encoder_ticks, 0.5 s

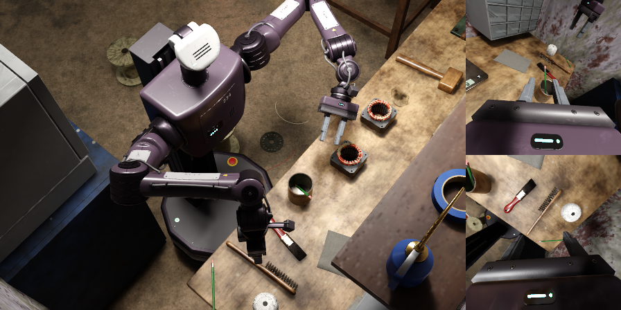R joints -31 146 46 95 -83 45 91, 482 -240 248, 0 0 -100, 71 -71 0, 80. L joints 105 95 -95 132 -35 31 99, 431 160 225, 34 -84 -43, -83 -48 28, 34. Torso joints 647. Camera 855 -576 1698, -37 30 -88, 75 66 -9
1693,3713,2573,3133,1103,2560,3078,80,3246,3128,967,3548,1655,2396,3177,34,647

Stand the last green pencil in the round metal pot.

1782,3695,2501,3211,1149,2563,2573,34,3284,3210,1010,3385,1464,2603,2997,34,647
